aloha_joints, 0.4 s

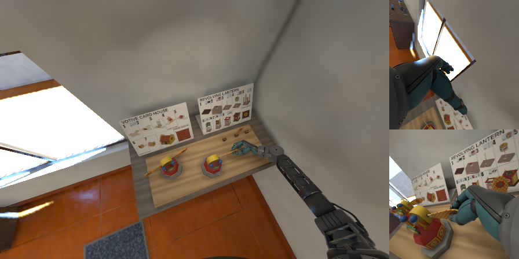R joints -4 42 -16 74 124 -53 -37, 426 -285 149, -16 85 -50, 98 19 2, 0, tips 15 39 124, 24 54 125, 6 54 125, -10 40 57. L joints 31 109 17 135 -89 88 -32, 406 346 780, 77 -34 -54, -20 -93 31, 96, tips 15 12 123, 21 -106 124, 4 -106 125, -13 -107 122. Torso joints 563. Base. Head -9 63. Camera 222 -9 927, 45 -7 -89, -15 -99 0
[0.547, 1.903, 0.298, 2.350, -1.562, 1.544, -0.554, 1.00, 0.015, 0.012, 0.123, 0.021, -0.106, 0.124, 0.004, -0.106, 0.125, -0.013, -0.107, 0.122, -0.072, 0.736, -0.278, 1.292, 2.170, -0.931, -0.642, 0.00, 0.015, 0.039, 0.124, 0.024, 0.054, 0.125, 0.006, 0.054, 0.125, -0.010, 0.040, 0.057, 0.563, 0.000, 0.000, 0.000, -0.149, 1.101]

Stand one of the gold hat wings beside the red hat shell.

[0.547, 1.903, 0.297, 2.350, -1.562, 1.544, -0.554, 1.00, 0.015, 0.012, 0.123, 0.021, -0.106, 0.124, 0.004, -0.106, 0.125, -0.013, -0.107, 0.122, -0.082, 0.734, -0.278, 1.309, 2.164, -0.914, -0.639, 0.00, 0.016, 0.049, 0.120, 0.022, 0.048, 0.123, 0.006, 0.049, 0.123, -0.010, 0.040, 0.057, 0.563, 0.000, 0.000, 0.000, -0.147, 1.100]
